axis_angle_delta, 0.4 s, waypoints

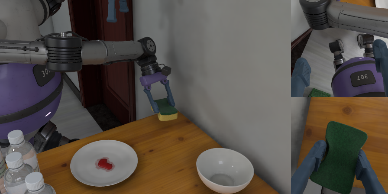R 601 22 73, 43 -29 -86, -73 -66 -14, 44. L 443 45 380, 0 0 -100, 0 -100 0, 100. Camera 793 -878 654, -24 83 -51, 96 27 -1

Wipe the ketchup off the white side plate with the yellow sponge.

right position: -4.1 -9.1 0.4; rotation: 0.00 0.01 -1.00 14.6; gripper: 4.2
left position: 0.0 0.0 0.0; rotation: 0.96 0.05 -0.29 0.1
